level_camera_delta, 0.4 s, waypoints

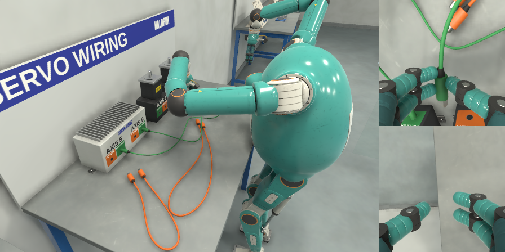R 355 503 1425, -1 100 0, -40 -1 -92, 27, tips 0 -22 145, 12 21 147, -12 21 147. L -10 585 1079, 12 96 25, -68 26 -69, 8, tips 0 12 144, 12 -12 145, -12 -13 146. Base. Camera 699, 0 57 82, 100 0 0

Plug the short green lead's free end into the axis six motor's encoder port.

R499500500501500499499t500500500i500500500m500500500 L466510453545477472492t500483492i500513495m500516493 B500500500
